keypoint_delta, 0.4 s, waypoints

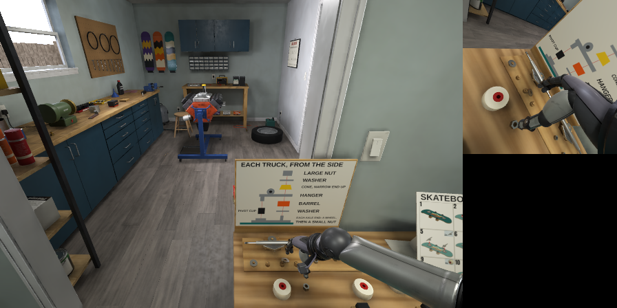R 199 569 433, 0 100 -1, -32 1 95, 72, tips 12 -3 104, 20 81 105, 5 82 105, -9 34 55. Base. Head 0 25. Camera 676, 0 43 90, 100 0 0

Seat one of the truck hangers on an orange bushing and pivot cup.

R450539642471500498530498508t500500500i500500500m500500500r500500500 B500500500
